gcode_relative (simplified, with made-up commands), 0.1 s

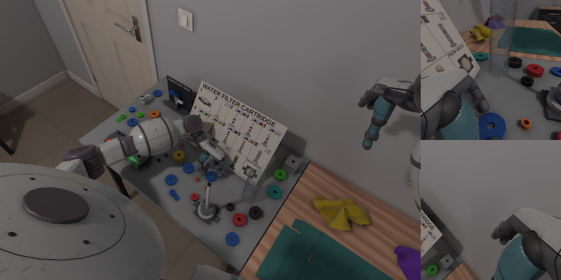R 616 -438 566, 0 0 -100, 100 0 0, 119, tips 21 -14 152, 30 130 154, 6 130 155. L 632 -40 12, -52 -10 -85, -18 98 -1, 30, tips 23 -23 141, 23 -93 143, 9 -54 90. Base. Camera 69 -169 1063, 57 15 -81, 31 -95 4

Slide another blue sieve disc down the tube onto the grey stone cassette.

T2 G91 G1 X-0.2 Y0.1 Z-1.0 A0.0 B0.0 C0.0 S28.7
T2 M100 (thumb) -0.1 2.7 0.1
T2 M100 (index) -0.3 -1.9 0.1
T2 M100 (middle) 0.0 -0.5 1.9
